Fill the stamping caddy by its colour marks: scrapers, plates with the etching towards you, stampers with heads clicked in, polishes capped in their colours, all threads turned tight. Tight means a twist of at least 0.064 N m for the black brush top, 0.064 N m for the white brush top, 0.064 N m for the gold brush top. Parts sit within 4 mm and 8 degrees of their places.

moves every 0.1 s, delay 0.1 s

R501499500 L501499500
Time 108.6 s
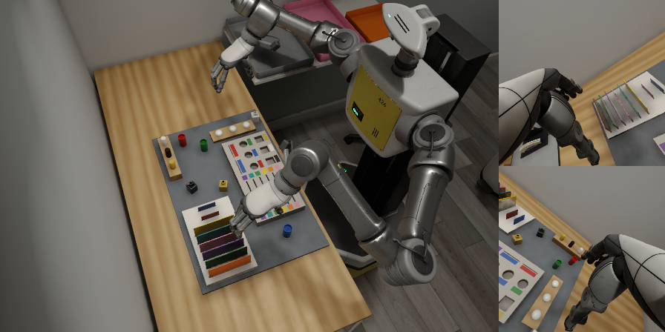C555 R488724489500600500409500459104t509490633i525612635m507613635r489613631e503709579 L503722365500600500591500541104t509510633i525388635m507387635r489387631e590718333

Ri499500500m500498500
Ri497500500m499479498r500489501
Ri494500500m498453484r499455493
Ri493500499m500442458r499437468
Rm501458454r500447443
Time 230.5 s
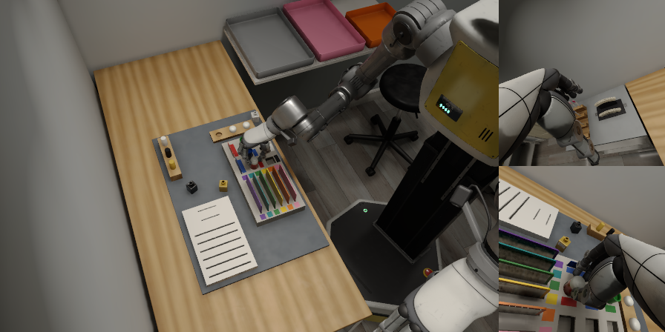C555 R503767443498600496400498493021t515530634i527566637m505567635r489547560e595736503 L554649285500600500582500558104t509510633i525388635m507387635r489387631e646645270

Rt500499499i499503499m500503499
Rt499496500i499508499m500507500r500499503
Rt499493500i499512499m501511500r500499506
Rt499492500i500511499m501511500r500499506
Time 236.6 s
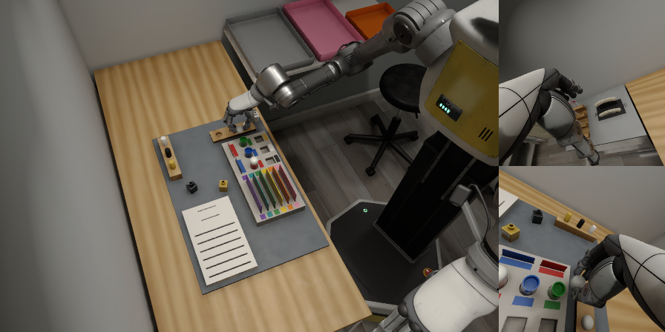C555 R492760469498600497400498490020t516532634i526568636m506569635r489545561e592725520 L554649285500600500582500558104t509510633i525388635m507387635r489387631e646645270

R515499470499485499500t500511497e491495504
R510500482499491499500t500511497i499493498
R506500491499495500500t500511497
R502502497t500511497
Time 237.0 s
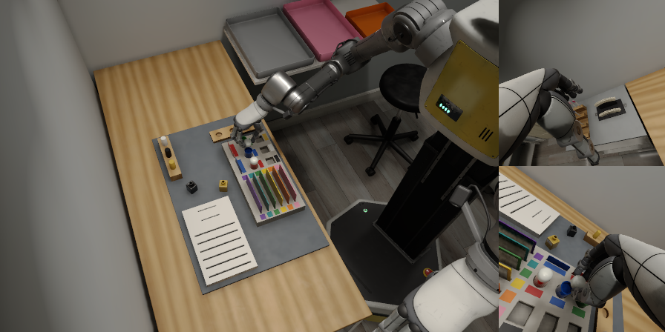C555 R498760456499600497405498469020t516532634i526568636m506569635r489547560e590724522 L554649285500600500582500558104t509510633i525388635m507387635r489387631e646645270

R501505499t499511497
R501508500t499511497
R501509500t499511497
R501506501t499511497
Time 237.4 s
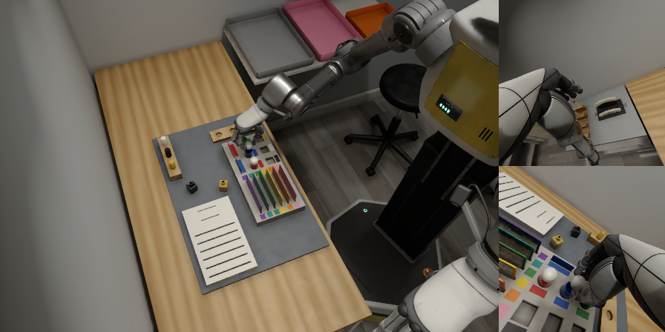C555 R498762455499600496406498467020t515532634i526568635m506569635r489547560e590724521 L554649285500600500582500558104t509510633i525388635m507387635r489387631e646645270

Rt499511497
Rt499511497
Rt499511497
R502500500t499511497
R502501499t499511497
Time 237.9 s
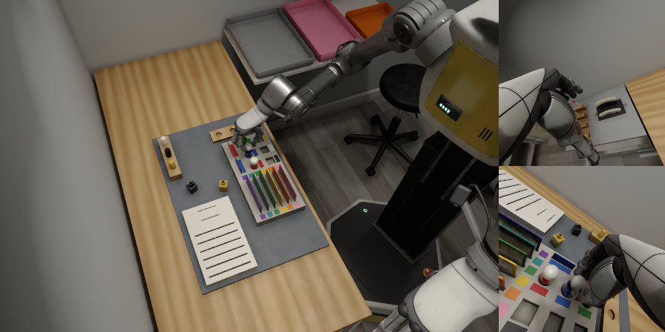C555 R498764455499600496406498467020t515532634i526568635m506569635r489547560e591725521 L554649285500600500582500558104t509510633i525388635m507387635r489387631e646645270

R502503499t499511497
R502503500t499511497
Rt499511497
R501502500t499511497
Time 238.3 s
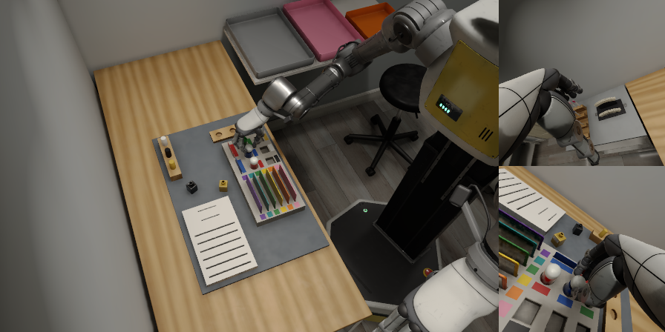C555 R499765455499600496406498467020t515532634i526568635m506569635r489547560e592725520 L554649285500600500582500558104t509510633i525388635m507387635r489387631e646645270

R501502500t498511497
Rt498511497m501495499
R501501501t498511497
Rt498511497
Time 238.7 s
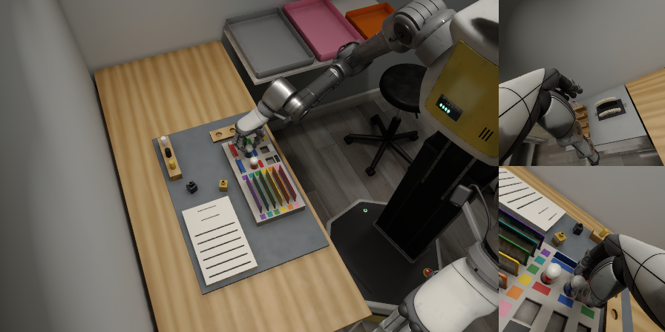C555 R499766455499600496406498467020t515532634i526567635m507569635r489547560e592725520 L554649285500600500582500558104t509510633i525388635m507387635r489387631e646645270

Rt498511497
Rt499516495i498491497m499493497
R501502501t501533487i497483493m499485493r500499502
R501504501t505548474i496474489m498477488
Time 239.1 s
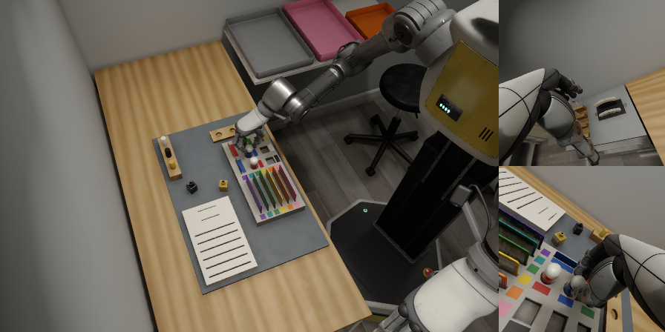C555 R499766455499600496406498467020t515532634i526567635m507569635r489547560e592725520 L554649285500600500582500558104t509510633i525388635m507387635r489387631e646645270

R501507501t506551471i495473488m498475487r500499500
R501510502t506550471r500500499
R501512502t505548473i488481491m499473486
R501515502t507548471i489482491m498473486r500501499
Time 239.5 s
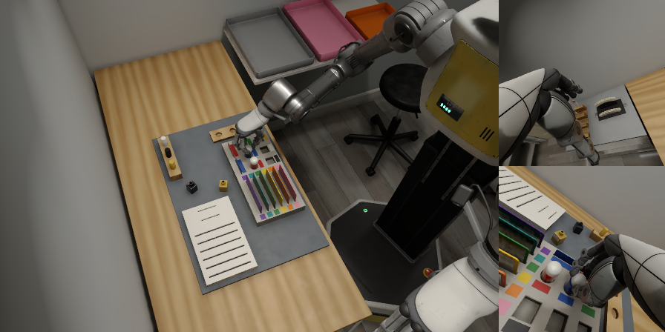C555 R499767455499600496406497467013t516536632i533561634m507570635r489546561e592726520 L555649285500600500582500558104t509510633i525388635m507387635r489387631e646645270

R501514501t507547472i489479490
R501511501t507548471i491476488
R500506501t507548471
R500502501t507548471
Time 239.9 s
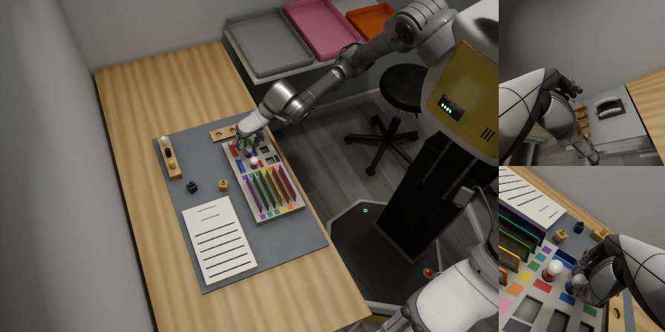C555 R499768455498600496406497467014t516536633i531563634m506569634r489547560e593726519 L555649285500600500582500558104t509510633i525388635m507387635r489387631e646645270

R500499499t507548471i489480490
R501498499t507548471i488481491
R501497499t507548471
Rt507548471i490478489
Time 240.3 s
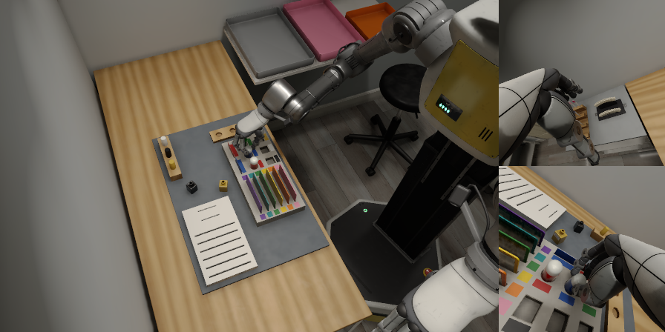C555 R499768455499600496406498467015t516536633i529565635m506570635r489547560e593726520 L554649285500600500582500558104t509510633i525388635m507387635r489387631e646645270

Rt507547472i494471486
Rt507546473
Rt506545475i498471487m500473487
Rt504539481i497476490m499477489r500500499
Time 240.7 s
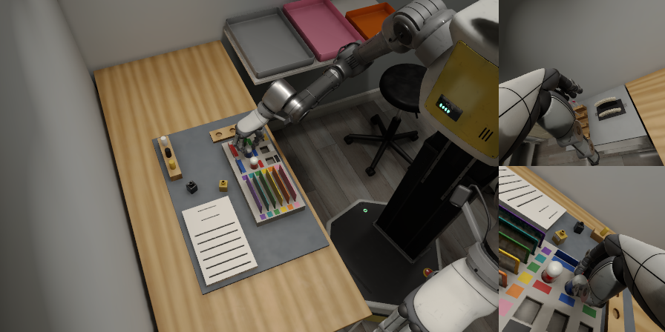C555 R499767455499600496406498467016t516536633i525567635m506570635r489547560e592726520 L554649285500600500582500558104t509510633i525388635m507387635r489387631e646645270

Rt503535484i496481492m500479490
Rt502534485i495485494m503478490
Rt502534484
Rt502534484m501478489r500500501
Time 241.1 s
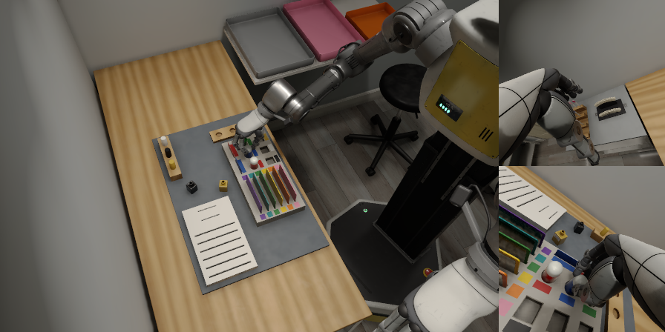C555 R499767455499600496406498467015t516536633i527564635m506571636r489547559e592726520 L554649285500600500582500558104t509510633i525388635m507387635r489387631e646645270

Rt502534484m499477488
Rt501526490i496488496m499482492
R501500500t500509497i499496499m501494498r500500499
Rt500499500i501500500m502501500r500500499
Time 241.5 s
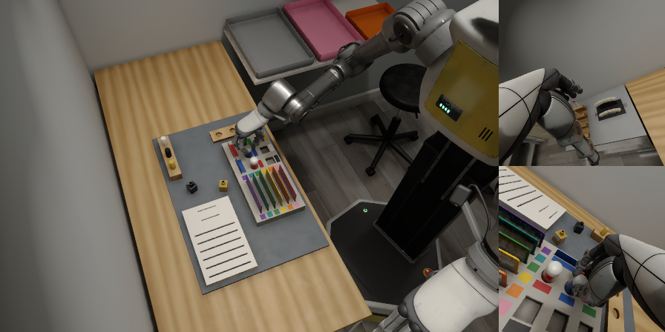C555 R499767455499600496406498467015t516536633i528564635m504571636r489547560e592726520 L554649285500600500582500558104t509510633i525388635m507387635r489387631e646645270

Ri500501500
Rm501500500
Rt500500499i499501500m501500500
Rt500498500i500503500m501502500
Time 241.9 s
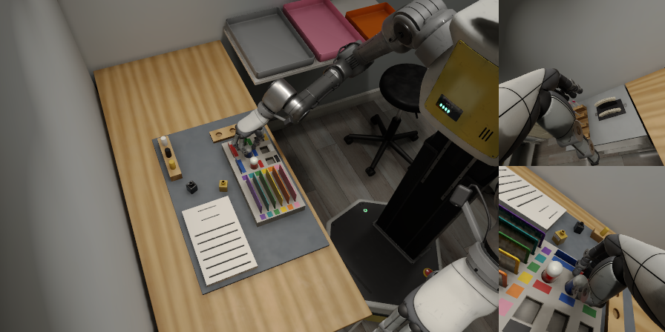C555 R499768455499600496406498467019t516534633i528566635m506573636r489547559e592726520 L554649285500600500582500558104t509510633i525388635m507387635r489387631e646645270

Rt499493500i500509499m501506499r500499503
Rt498488501i499514500m501509499r500497506
Rt498489501i498512500m500508499r500497508
Ri498506501m500503500r500498507
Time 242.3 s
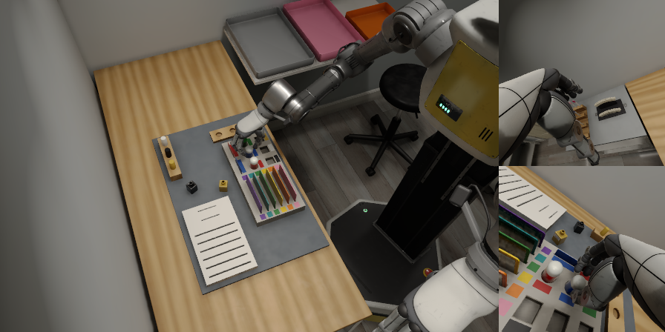C555 R499768455499600496406498467037t514525634i528577635m507581636r489544564e592726520 L554649285500600500582500558104t509510633i525388635m507387635r489387631e646645270

Rt500498500m500499500r500500506
hold
Rm500498500r500500502
hold
hold
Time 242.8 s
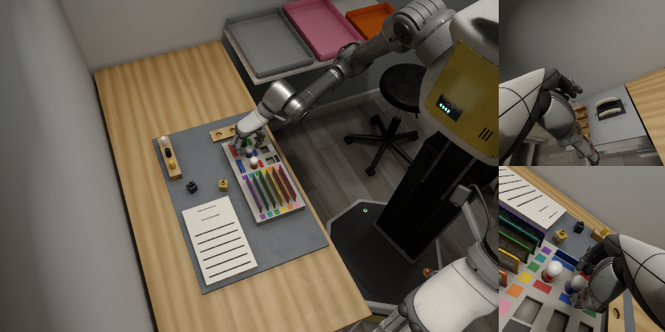C555 R499768455499600496406498467043t514522634i526580636m507580636r489543571e592726520 L554649285500600500582500558104t509510633i525388635m507387635r489387631e646645270

hold
R501496500
R501492501
R501485502
R501480505500501500500
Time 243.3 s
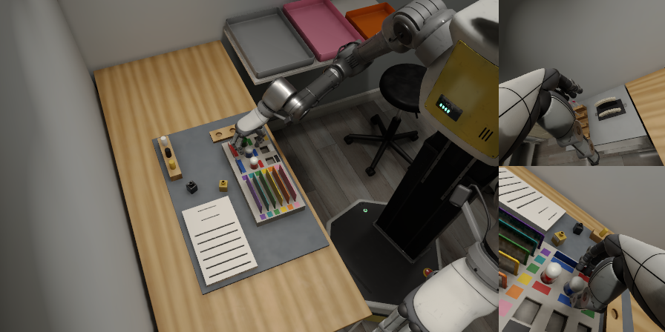C555 R499766455499600496406498467042t514522634i526580636m507580636r489543571e592726520 L554649285500600500582500558104t509510633i525388635m507387635r489387631e646645270

R500481514500503500500
R499485527500506500500
R497491542500509500500
R497497555500511500500
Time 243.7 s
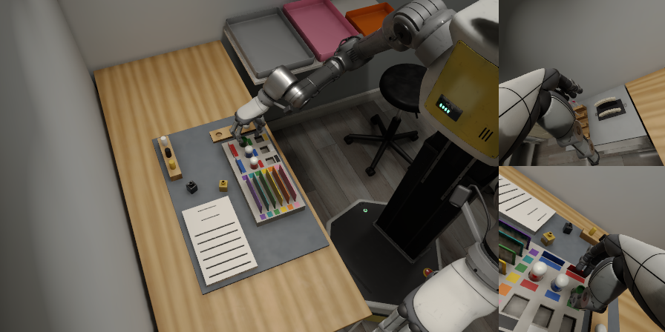C555 R498758463499600496404498473042t514522634i526580636m507580636r489543571e593722524 L554649285500600500582500558104t509510633i525388635m507387635r489387631e646645270

R497502559500511500500
R497505556501511500500
R498514543501509500500
R499523528500506500500
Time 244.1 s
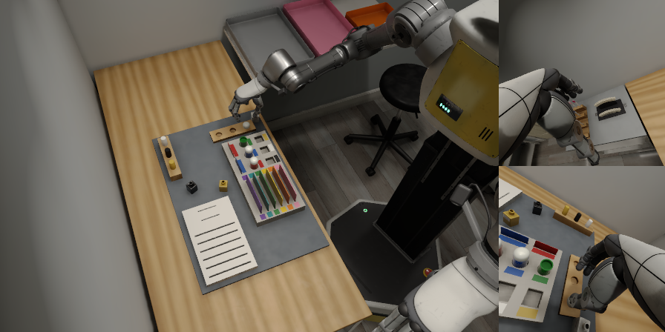C555 R497760487499600496401498489042t514522634i526580636m507580636r489543571e601717531 L554649286500600500582500558104t509510633i525388635m507387635r489387631e646645270

R500530514
R501532505501501501500
R501525501
R501515500
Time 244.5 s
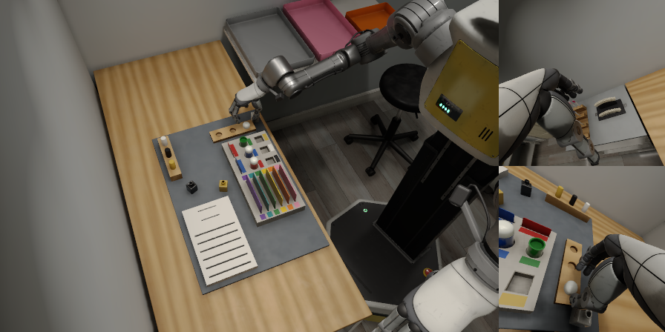C555 R497773492499600496400498492042t514522634i526580636m507580636r489543571e605720529 L554649285500600500582500558104t509510633i525388635m507387635r489387631e646645270

R501507499
hold
R501499500
hold
Rt500501501i500497500m500498500
R502503500t501504501i500494500m500495500
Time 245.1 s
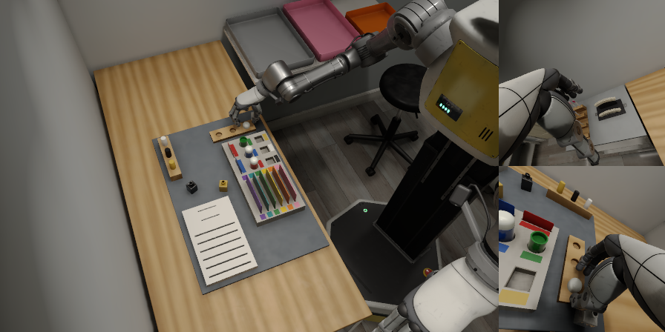C555 R497776492498600496400498492042t514522634i526580636m507580636r489543571e606722527 L554649285500600500582500558104t509510633i525388635m507387635r489387631e646645270

R502506500t501504500i500494500m500495500
R501507500t501506500i500494500m500495500
R501505501t501506500i500494500m500495500
R501503501i500494500m500495500
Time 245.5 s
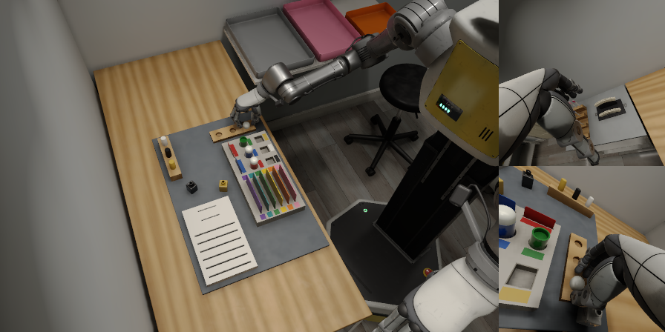C555 R497778492498600496400498492030t515527634i526573636m507574636r489543571e606722526 L554649285500600500582500558104t509510633i525388635m507387635r489387631e646645270

Rt501505500i500493500m500494500
Rt501505500i500493500m500494500
Rt501506500i500498500m500494500
Rt500504499i499497499m500499499
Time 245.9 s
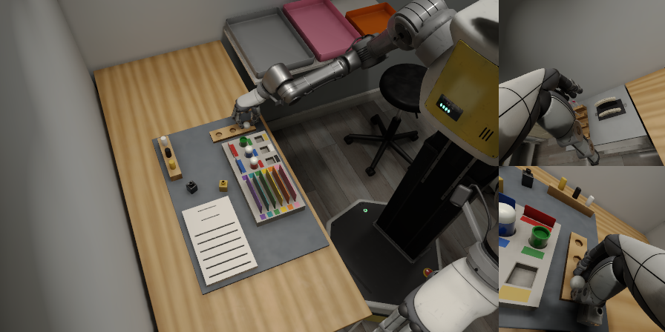C555 R497779492498600496400498492021t515530635i527567637m507568636r489543571e606723526 L554649285500600500582500558104t509510633i525388635m507387635r489387631e646645270

Rt501509497i499495498m500498498r500500498
Rt501513496i498493497m500496497r500500497
Rt501513497m500495498r500500497
R501498500t501513497i499493498m500495498r500500497
R501495500t501512497r500500497
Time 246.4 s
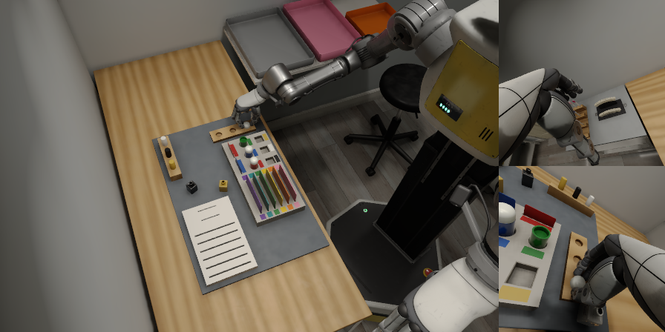C555 R497779492498600496400498492019t515531634i526566635m507568635r489543568e606723526 L554649285500600500582500558104t509510633i525388635m507387635r489387631e646645270

R500489499500500500500t501512496r500500497
R500482497500499500500t501512497r500501497
R500471490500494500500t501512497r500501497
R499463480500488500500t501512497r500501497
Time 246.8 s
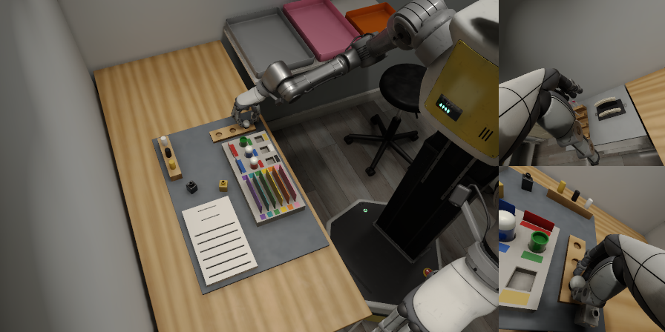C555 R497775492498600496400498492019t515532634i526566636m507568635r489544565e605721527 L554649285500600500582500558104t509510633i525388635m507387635r489387631e646645270

R498462468500480500500t501512497i498493498r500501497
R497465459500475500500t501512497
R496473458500475500500t501512497r500501499
R497483463499478499500t501512497r500502499
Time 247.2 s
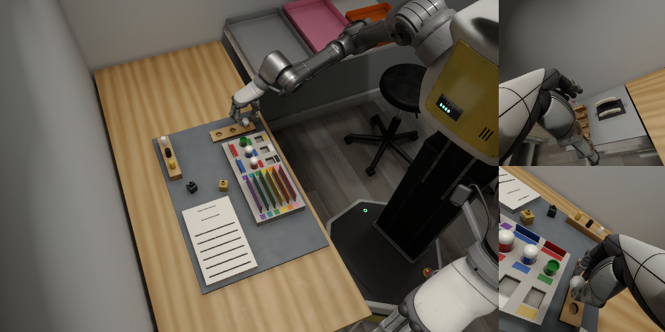C555 R495760479499600497406498467019t515532634i526566636m507567635r489545561e595712535 L554649285500600500582500558104t509510633i525388635m507387635r489387631e646645270

R498493474499484499500t501512497
R499500485499490500500t501512497
R500509493t501512497
R502517498t501512497
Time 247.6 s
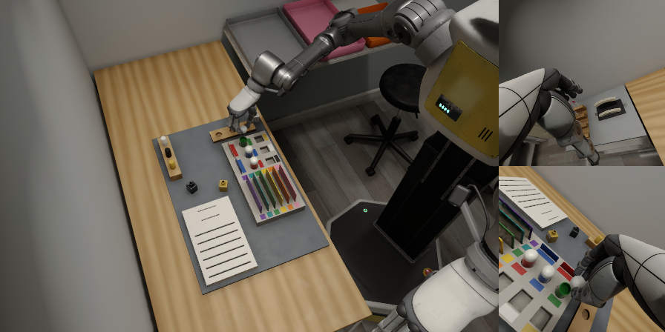C555 R494757468500600497417499445019t515532634i526566636m507567635r489547560e584706538 L554649285500600500582500558104t509510633i525388635m507387635r489387631e646645270

R502517499t501512497
R501513500t501512497
R500506500t501512497
R501502500t501512497
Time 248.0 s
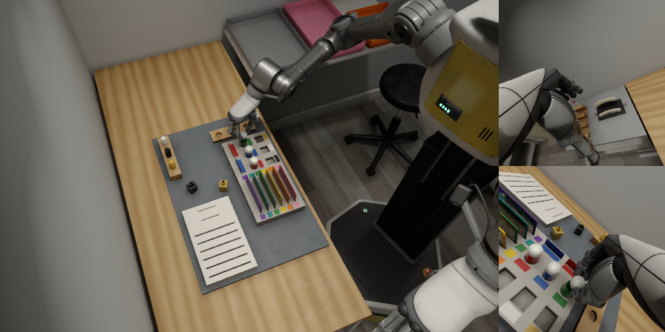C555 R494763467501600496417498444019t515531634i526566636m507568635r489547560e585709536 L554649285500600500582500558104t509510633i525388635m507387635r489387631e646645270

Rt500512497
Rt500512497
Rt500512497
R501500499t500512497
R502502499501500500500t500513497
